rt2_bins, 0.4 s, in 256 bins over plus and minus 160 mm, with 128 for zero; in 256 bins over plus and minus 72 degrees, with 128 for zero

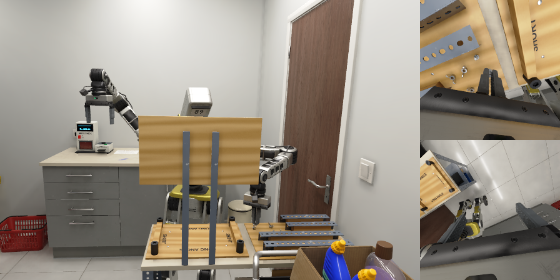R 344 -359 479, 0 0 -100, 0 -100 0, 110. L 329 383 67, 1 0 -100, -31 -95 0, 6. Base. Camera 1503 411 631, -96 -20 -17, -21 98 3

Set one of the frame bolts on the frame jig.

0 128 128 128 128 128 128 0 136 56 148 128 128 136 254 128 128 128
